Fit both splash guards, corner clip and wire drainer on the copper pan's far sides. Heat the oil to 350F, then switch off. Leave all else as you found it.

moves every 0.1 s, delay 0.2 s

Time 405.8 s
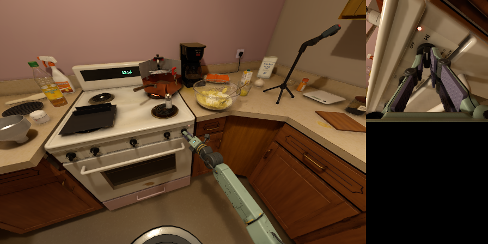C539 R506638385449513585548587515012e570636249

hold
hold
hold
hold
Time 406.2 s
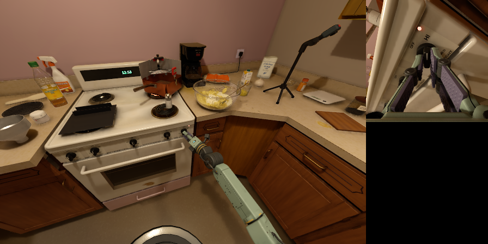C539 R506638385449513585548587515012e570636249

hold
hold
hold
hold
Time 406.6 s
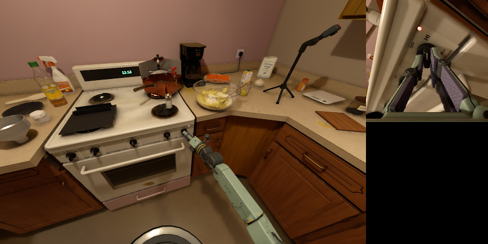C539 R506638385449513585548587515012e570636249

hold
hold
hold
hold
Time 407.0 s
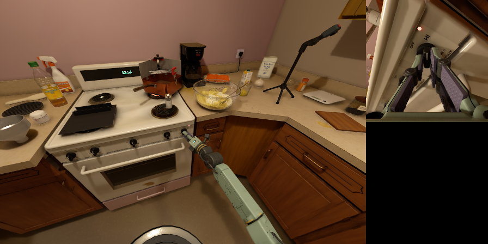C539 R506638385449513585548587515012e570636249

hold
hold
hold
hold
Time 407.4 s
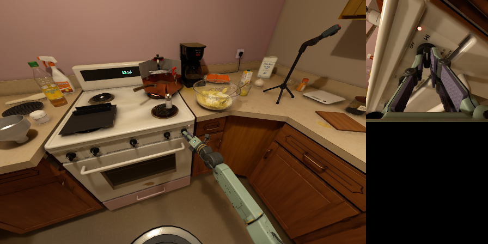C539 R506638385449513585548587515012e570636249

hold
hold
hold
hold
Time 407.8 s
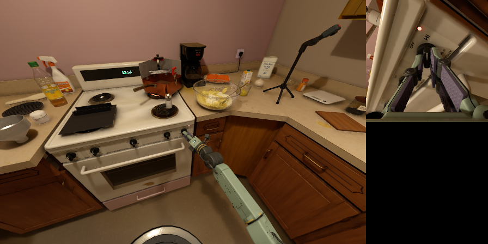C539 R506638385449513585548587515012e570636249

hold
hold
hold
hold
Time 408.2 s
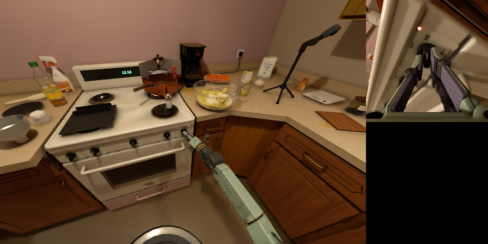C539 R506638385449513585548587515012e570636249

hold
hold
hold
hold
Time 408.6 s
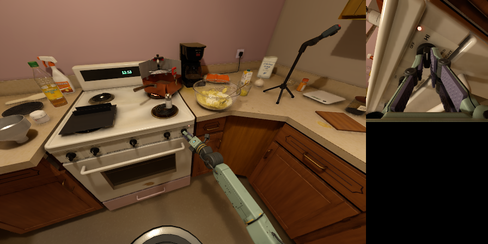C539 R506638385449513585548587515012e570636249

hold
hold
hold
hold
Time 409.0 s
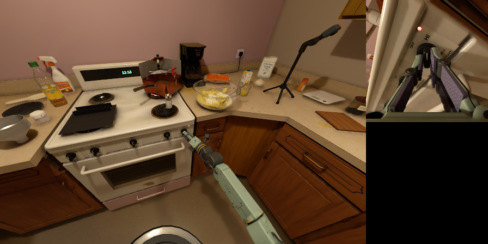C539 R506638385449513585548587515012e570636249

hold
hold
hold
hold
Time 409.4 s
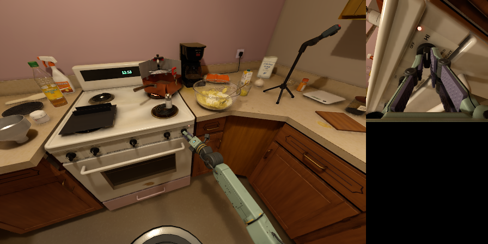C539 R506638385449513585548587515012e570636249

hold
hold
hold
hold
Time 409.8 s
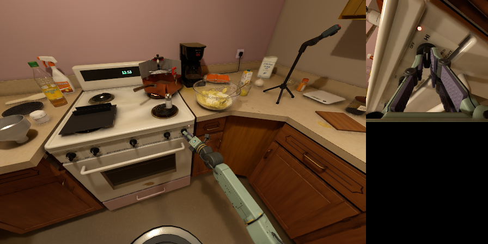C539 R506638385449513585548587515012e570636249

hold
hold
hold
hold
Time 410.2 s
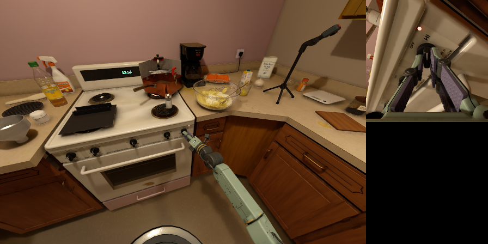C539 R506638385449513585548587515012e570636249

hold
hold
hold
hold
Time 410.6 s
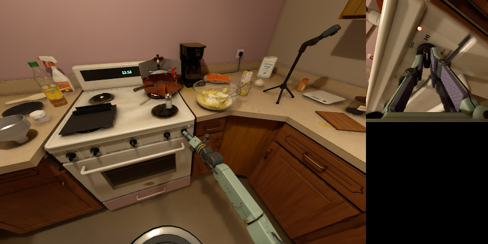C539 R506638385449513585548587515012e570636249

hold
hold
hold
hold
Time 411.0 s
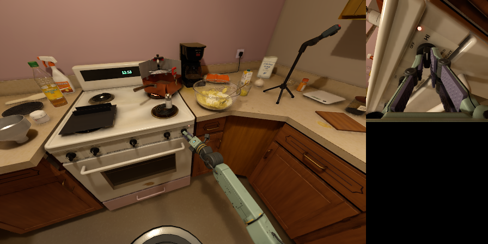C539 R506638385449513585548587515012e570636249

hold
hold
hold
hold
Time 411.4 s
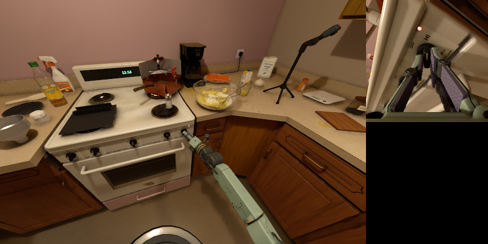C539 R506638385449513585548587515012e570636249

hold
hold
hold
hold
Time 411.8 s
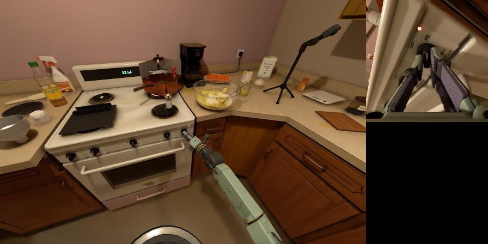C539 R506638385449513585548587515012e570636249

hold
hold
hold
hold
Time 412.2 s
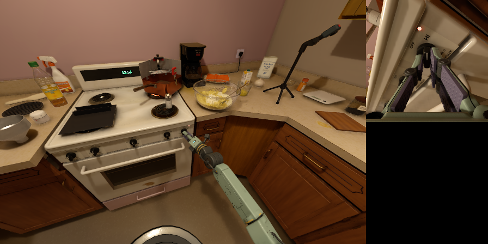C539 R506638385449513585548587515012e570636249

hold
hold
hold
hold
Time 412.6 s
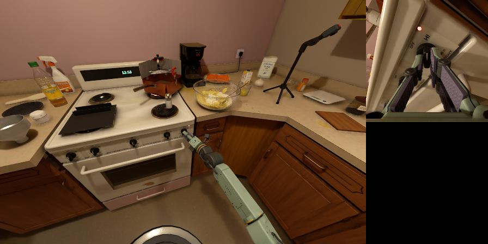C539 R506638385449513585548587515012e570636249

hold
hold
hold
hold
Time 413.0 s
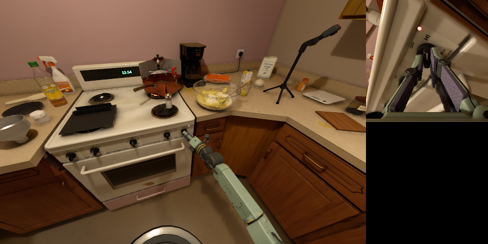C539 R506638385449513585548587515012e570636249

hold
hold
hold
hold
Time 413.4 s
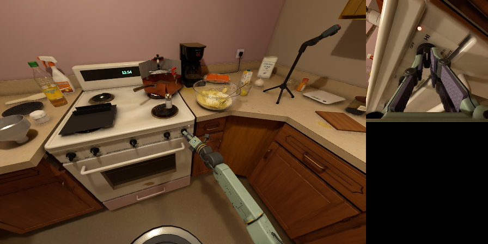C539 R506638385449513585548587515012e570636249

hold
hold
hold
hold
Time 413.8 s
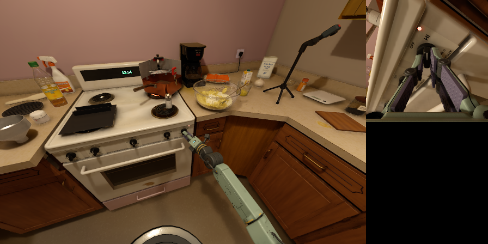C539 R506638385449513585548587515012e570636249

hold
hold
hold
hold
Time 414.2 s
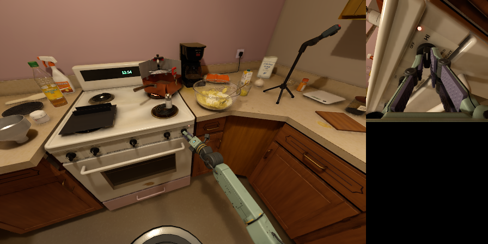C539 R506638385449513585548587515012e570636249

hold
hold
hold
hold
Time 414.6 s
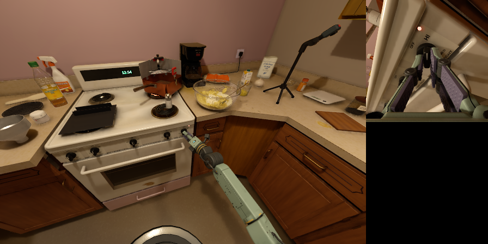C539 R506638385449513585548587515012e570636249

hold
hold
hold
hold
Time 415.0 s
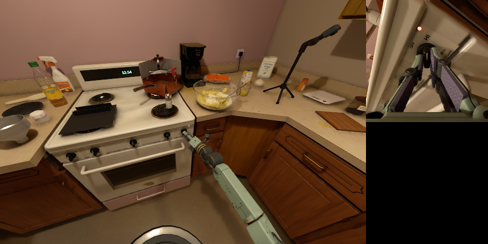C539 R506638385449513585548587515012e570636249

hold
hold
hold
hold
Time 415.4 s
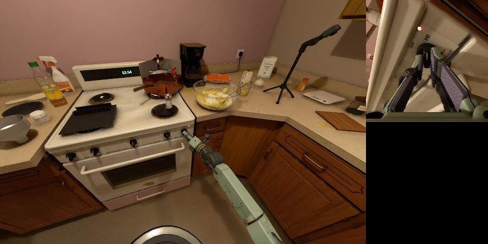C539 R506638385449513585548587515012e570636249

hold
hold
hold
hold
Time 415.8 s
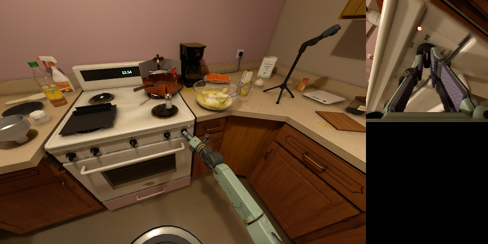C539 R506638385449513585548587515012e570636249

hold
hold
hold
hold
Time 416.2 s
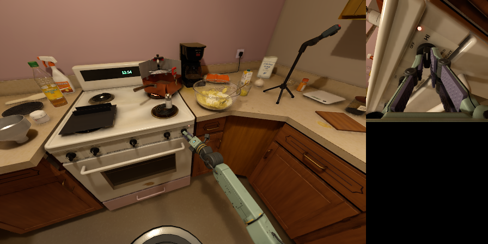C539 R506638385449513585548587515012e570636249

hold
hold
hold
hold
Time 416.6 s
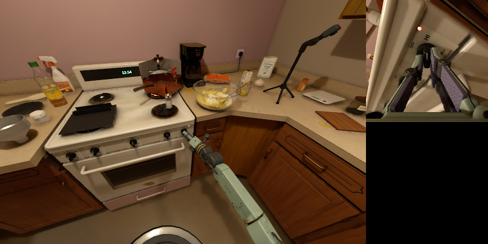C539 R506638385449513585548587515012e570636249

hold
hold
hold
hold
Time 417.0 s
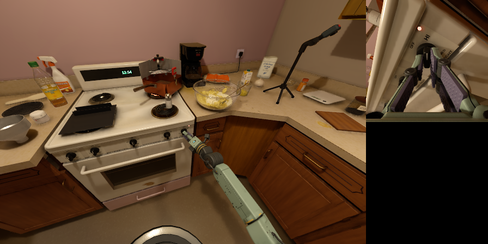C539 R506638385449513585548587515012e570636249

hold
hold
hold
hold
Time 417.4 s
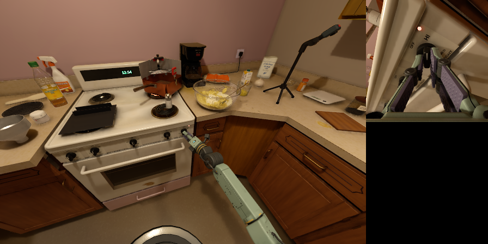C539 R506638385449513585548587515012e570636249

hold
hold
hold
hold
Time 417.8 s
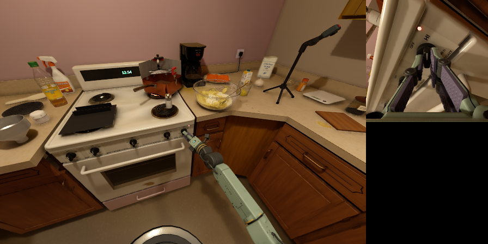C539 R506638385449513585548587515012e570636249

hold
hold
hold
hold
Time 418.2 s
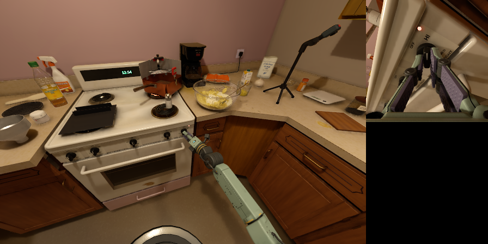C539 R506638385449513585548587515012e570636249

hold
hold
hold
hold
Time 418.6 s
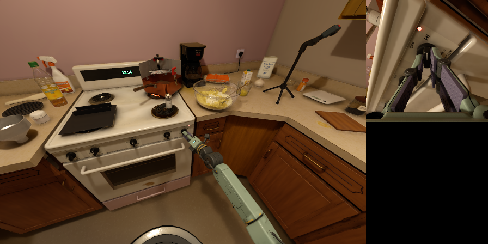C539 R506638385449513585548587515012e570636249

hold
hold
hold
hold
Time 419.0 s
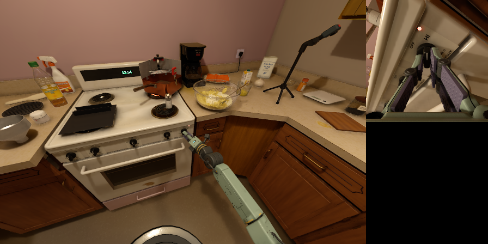C539 R506638385449513585548587515012e570636249

hold
hold
hold
hold
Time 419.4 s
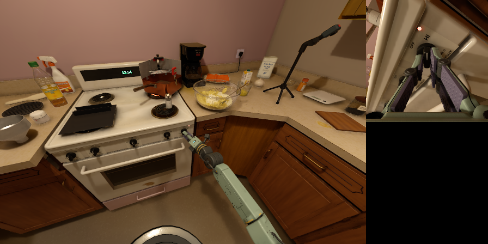C539 R506638385449513585548587515012e570636249

hold
hold
hold
hold
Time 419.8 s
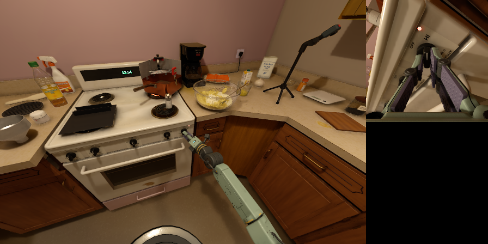C539 R506638385449513585548587515012e570636249

hold
hold
hold
hold
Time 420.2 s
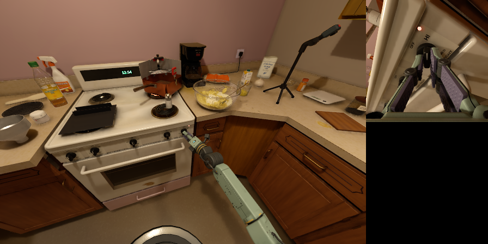C539 R506638385449513585548587515012e570636249

hold
hold
hold
hold
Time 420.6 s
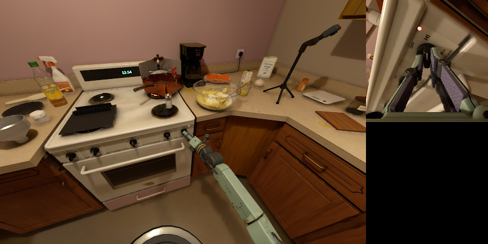C539 R506638385449513585548587515012e570636249

hold
hold
hold
hold
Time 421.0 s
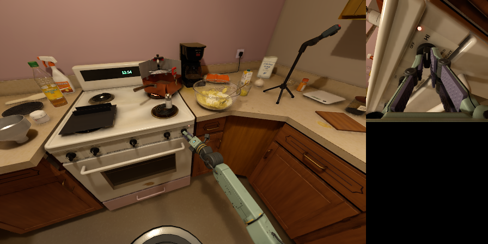C539 R506638385449513585548587515012e570636249

hold
hold
hold
hold
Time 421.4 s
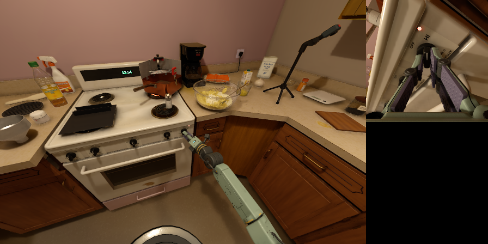C539 R506638385449513585548587515012e570636249

hold
hold
hold
hold
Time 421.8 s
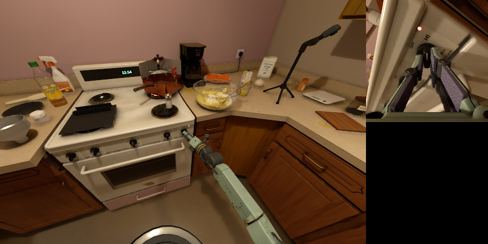C539 R506638385449513585548587515012e570636249

hold
hold
hold
hold
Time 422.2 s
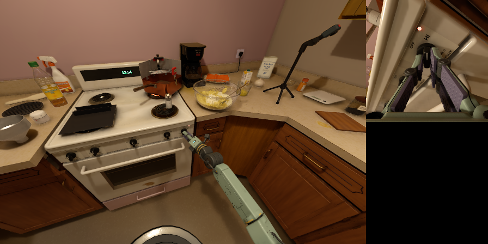C539 R506638385449513585548587515012e570636249

hold
hold
hold
hold
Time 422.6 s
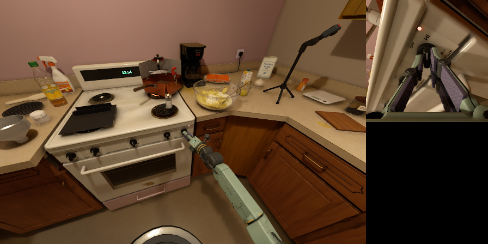C539 R506638385449513585548587515012e570636249

hold
hold
hold
hold
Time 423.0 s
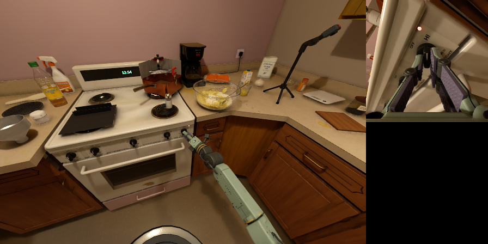C539 R506638385449513585548587515012e570636249

hold
hold
hold
hold
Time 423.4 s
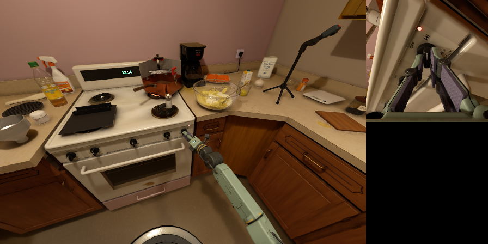C539 R506638385449513585548587515012e570636249

hold
hold
hold
hold
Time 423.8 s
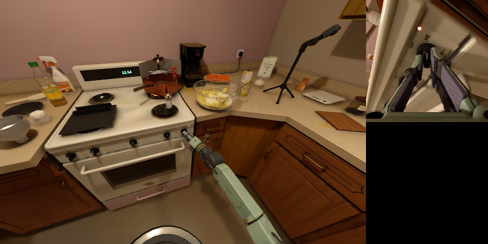C539 R506638385449513585548587515012e570636249

hold
hold
hold
hold
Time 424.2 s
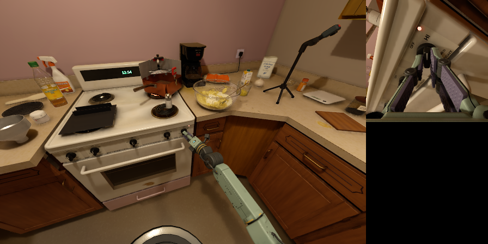C539 R506638385449513585548587515012e570636249

hold
hold
hold
hold
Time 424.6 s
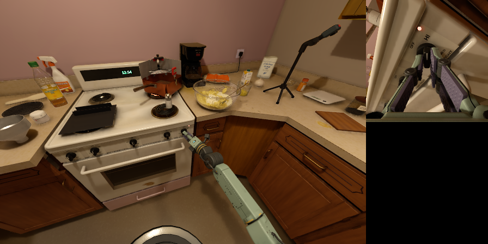C539 R506638385449513585548587515012e570636249

hold
hold
hold
hold
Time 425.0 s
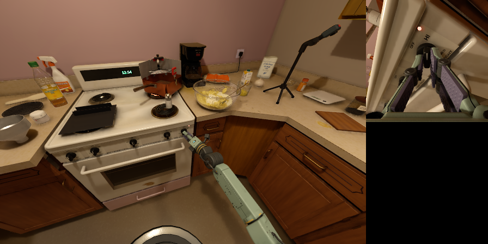C539 R506638385449513585548587515012e570636249

hold
hold
hold
hold
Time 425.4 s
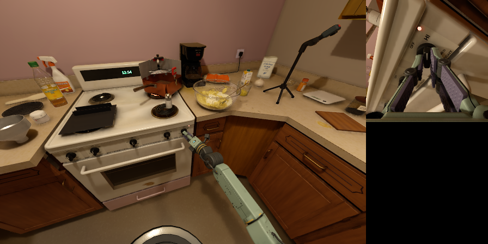C539 R506638385449513585548587515012e570636249

hold
hold
hold
hold
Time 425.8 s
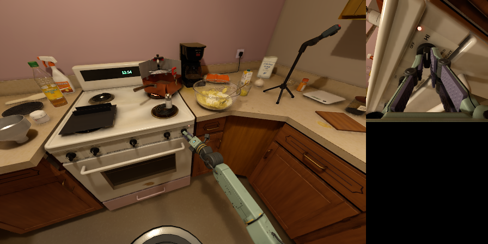C539 R506638385449513585548587515012e570636249

hold
hold
hold
hold
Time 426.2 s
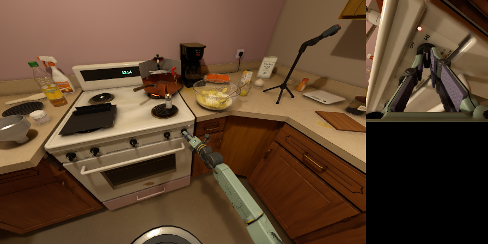C539 R506638385449513585548587515012e570636249

hold
hold
hold
hold
